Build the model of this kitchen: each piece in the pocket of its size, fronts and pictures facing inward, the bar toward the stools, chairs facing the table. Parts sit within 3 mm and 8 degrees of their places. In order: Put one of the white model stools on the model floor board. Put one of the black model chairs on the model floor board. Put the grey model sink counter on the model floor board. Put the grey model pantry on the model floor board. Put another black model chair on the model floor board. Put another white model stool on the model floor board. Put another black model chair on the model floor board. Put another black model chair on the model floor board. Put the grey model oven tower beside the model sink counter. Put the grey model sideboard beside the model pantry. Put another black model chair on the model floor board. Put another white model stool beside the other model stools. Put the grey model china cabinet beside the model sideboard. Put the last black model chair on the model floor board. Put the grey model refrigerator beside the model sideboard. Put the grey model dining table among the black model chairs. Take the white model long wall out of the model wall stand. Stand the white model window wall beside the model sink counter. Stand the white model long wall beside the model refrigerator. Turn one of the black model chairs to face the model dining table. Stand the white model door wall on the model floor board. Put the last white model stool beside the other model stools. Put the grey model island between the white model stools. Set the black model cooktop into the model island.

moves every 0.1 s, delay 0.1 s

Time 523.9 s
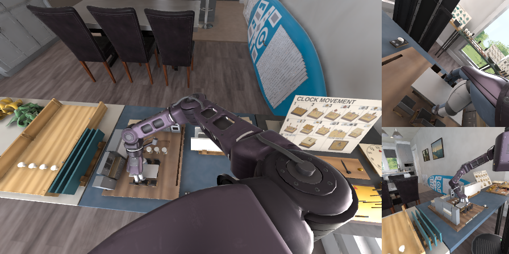C558 R446651282499600499495499400053t512506605i520571605m505571605r492535547l482534543e504582316 E475558

R500505499
R499503499
R500503498
R500502498
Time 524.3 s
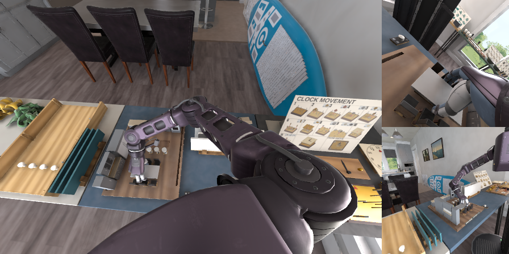C558 R446654282498600498495498400053t512506605i520571605m505571605r492535547l482534543e505584315 E475558

hold
hold
R500501499t500509500i499496500m501495500
R500503499t500501500i500500501m500499500
Rt500498500i500502500m500502500
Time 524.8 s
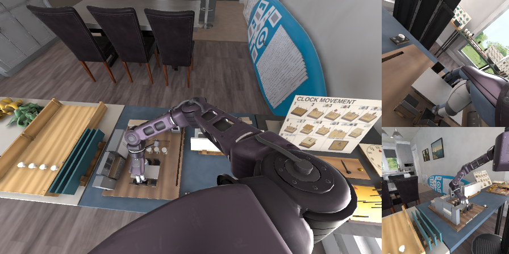C558 R446654282499600498495498400053t512505605i520571605m505571605r492535547l482534543e505584315 E475558

Rt500496500i500504500m499504500
Rt500495500i500507500m500507500r500500501l500500501
Ri500505500r500498503
Rt501499500m500503500r500499505l500499504
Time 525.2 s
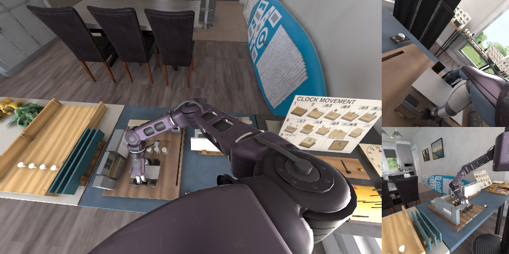C558 R446655282499600498495498400062t512501605i520576606m505575605r492535547l482534543e504585314 E475558

hold
R499498499r500500502
R499486499t500501500r500500502l501499502
R500471499l501499502
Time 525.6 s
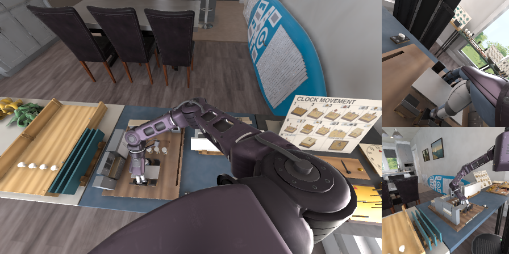C558 R446655282499600498495498400066t513500604i520578605m505578605r492534552l482533547e504585314 E475558

R500470499r500500502l501499502e502481510
R500476500r500500502
R500486499l500500501
hold
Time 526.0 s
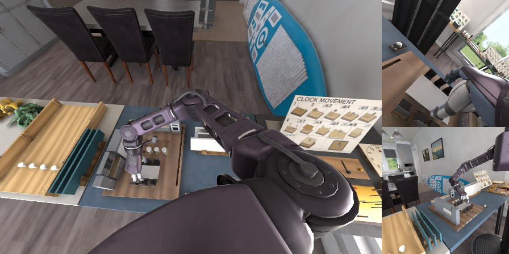C558 R446644282498600499495499400065t513500604i520578605m505578605r492534554l482532549e506578318 E475558

hold
hold
R500499499
R500494499e500494500
R499486499e500486500
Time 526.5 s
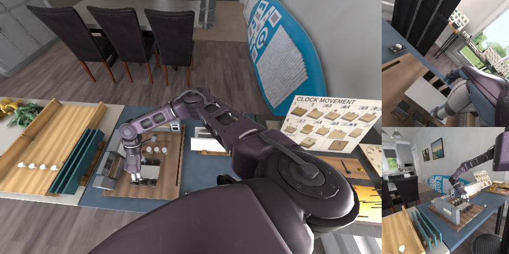C558 R446642282498600498495498400065t513500604i520578605m505578605r492534555l482532550e506578319 E475558

R499480499e500480500
R500475499e500476501
R500473499e501476501
R500476499e501477500
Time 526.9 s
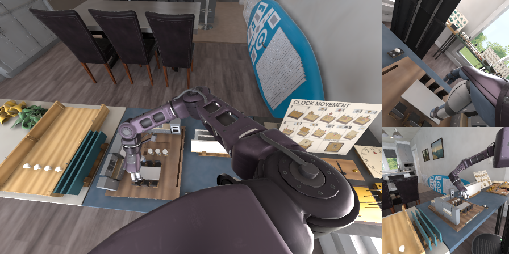C558 R446641282498600498495498400065t513500604i520578605m505578605r492534555l482532550e506577319 E475558

R500478499e500478500
R500480499e500479500
R500479499e500479500
R500479499e500479500
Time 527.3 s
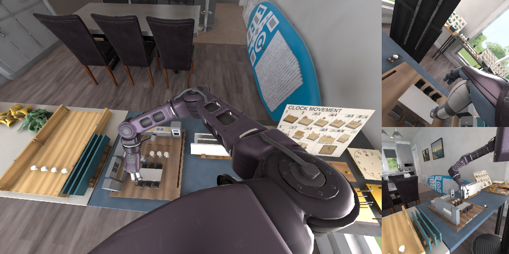C558 R446641282498600498495498400065t513500604i520578605m505578605r492534555l482532550e506577319 E475558

R500479499e500480500
R499479499e500480500
R499482499e499481499
R500489499e499486498
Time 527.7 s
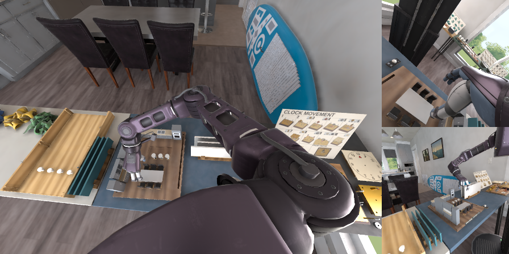C558 R446641282498600498495498400065t513500604i520578605m505578605r492534555l482532550e506577319 E475558

hold
hold
hold
R499499499
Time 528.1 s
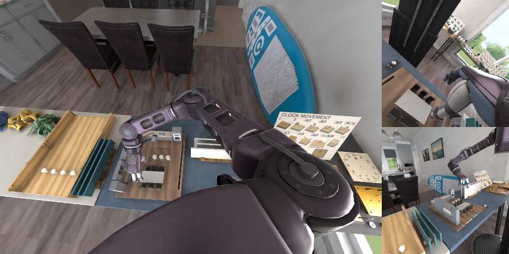C558 R446643282499600498495498400065t513500604i520578605m505578605r492534555l482532550e506578318 E475558

hold
B501500497
B504499485
B509499468
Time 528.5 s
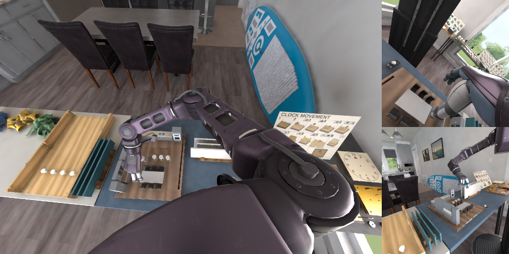C558 R446643282499600498495498400065t513500604i520578605m505578605r492534555l482532550e505578319 E475558

B513498452
B515497442
B516497440
B515498446
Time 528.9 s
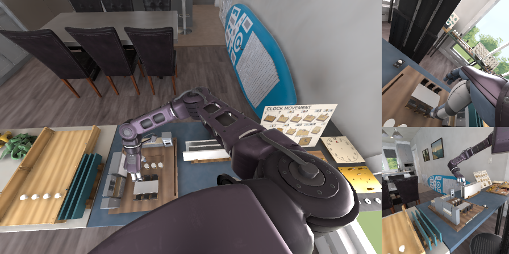C558 R446643282499600498495498400065t513500604i520578605m505578605r492534555l482532550e504578317 E475558

B511498458
B506499475
hold
hold
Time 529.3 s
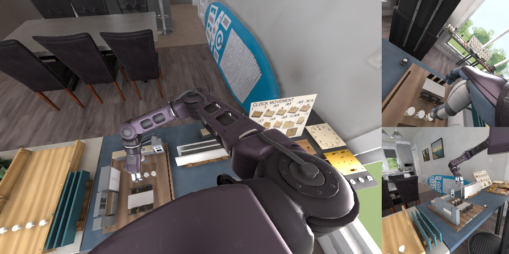C558 R446643282498600498495498400065t513500604i520578605m505578605r492534555l482532550e505578318 E475558

hold
hold
hold
hold
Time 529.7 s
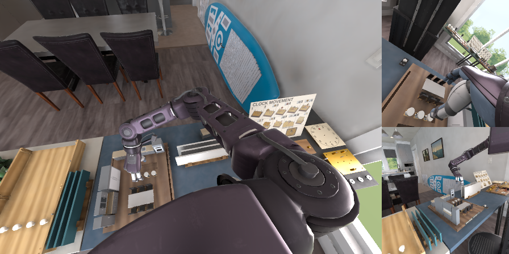C558 R446643282499600498495498400065t513500604i520578605m505578605r492534555l482532550e506578318 E475558

hold
hold
R511502503500499500500
R524504508500498500500
R538506514500496500500
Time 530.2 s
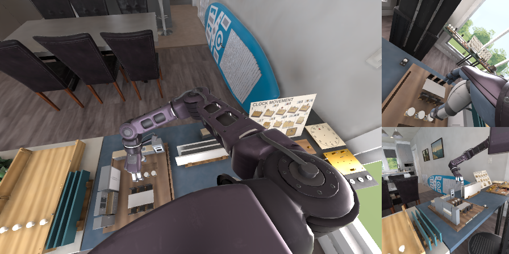C558 R448643283499600498495498400065t513500604i520578605m505578605r492534555l482532550e507578319 E475558

R548507517499495500500e540499511
R552508518499495499500e543497510
R552508518499496499500e543496507
R551508518499495499500e543496504
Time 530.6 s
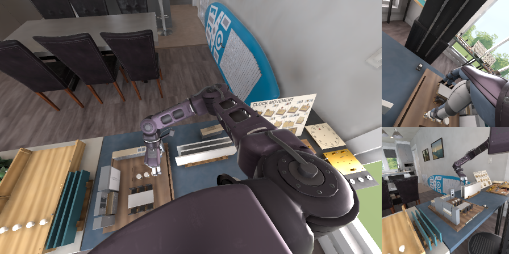C558 R466646290499600497501497400065t513500604i520578605m505578605r492534555l482532550e523577323 E475558

R551508518500495499500e541495502
R551509518500495499500
R552509518499495499500
R551509518499495499500e534491497
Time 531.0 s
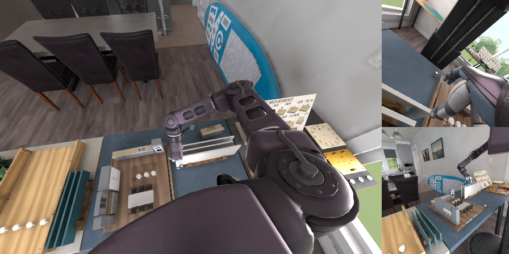C558 R489650298499600497508497400065t513500604i520578605m505578605r492534555l482532550e542576324 E475558

R551508518500495499500e530486498
R549508518500495499500e529488496
R547508516500496499500e528494493
R538506513500497499500e522497493
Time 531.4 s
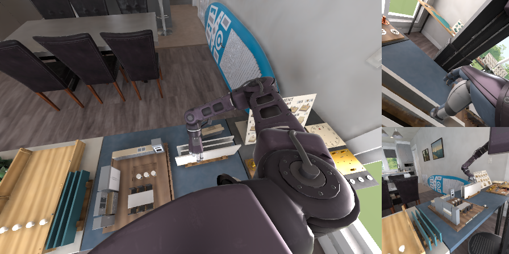C558 R510653306500600495516495401065t513500604i520578605m505578605r492534555l482532550e556571322 E475558

R526504509500497499500e514498495
R513502505e506499498
hold
hold
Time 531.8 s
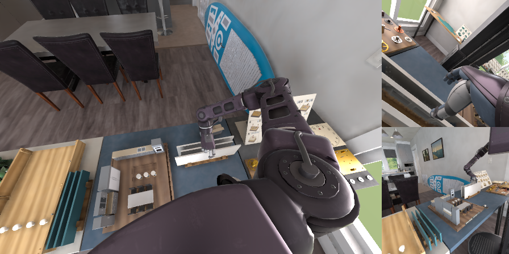C558 R523655311500600495519495402065t513500604i520578605m505578605r492534555l482532550e562570320 E475558

hold
R499506498t500506500i500495500m500494500
R498512497501499500500t500512500i500489500m500488500
R498510498t500512500i500489500m500488500
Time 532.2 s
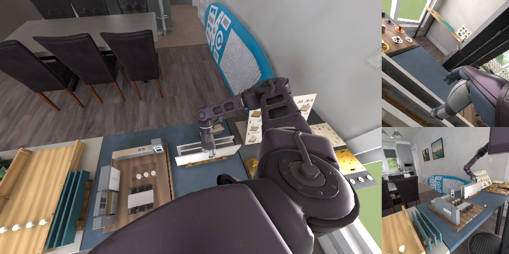C558 R523656311501600495519495402063t513501605i520577605m505577605r492534555l482532550e562571320 E475558

R499503499t500511500i500489500m500488500
Rt500510500i500488500m500488500
Rt500510500i500488500m500489500
Rt500509500i500494500m500494500
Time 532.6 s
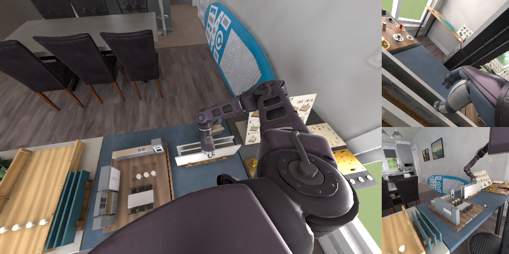C558 R523659310501600496520496402034t513515605i520563606m505562606r492534555l482532550e561572320 E475558

Rt500503500i500496500m500497500
hold
R499501499t500504499i500496499m500496499l500501500
R499505499t500502500i500499500m501500500
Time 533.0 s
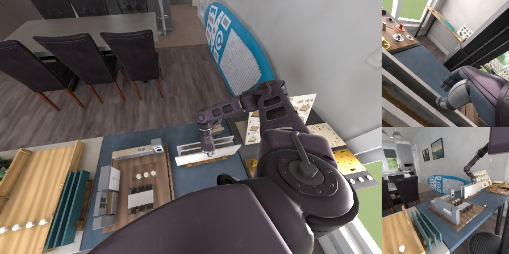C558 R523659310501600496520496402020t513522605i520555606m505555606r492534555l482532550e561572320 E475558

R499508499
R500508499
R500508500i500501500
R499508499
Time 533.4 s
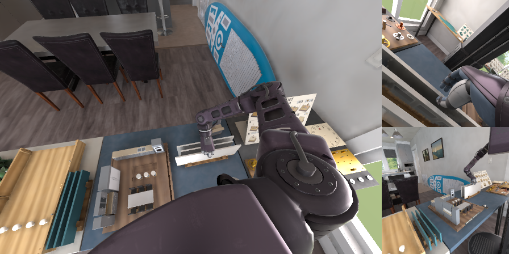C558 R523662310501600496520496402018t513524605i520554606m506555605r492534555l482533550e560574320 E475558

R499507499
hold
hold
hold
